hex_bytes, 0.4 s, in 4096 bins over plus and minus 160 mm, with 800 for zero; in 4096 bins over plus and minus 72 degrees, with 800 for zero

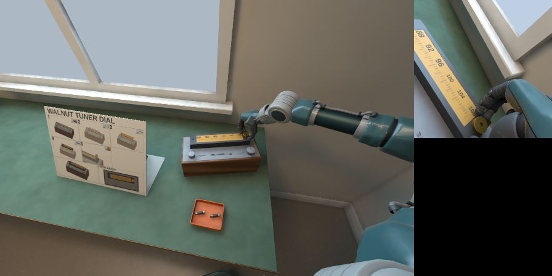R 160 480 472, 1 100 0, -48 0 88, 30, tips 15 24 125, 24 70 126, 6 69 125, -10 40 65, -21 39 59. Base. Camera 1434, 0 73 68, 100 0 0

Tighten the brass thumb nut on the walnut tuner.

7EA80980780A7F84C3B0480080080080080080080080E80C800800800800800800800800800
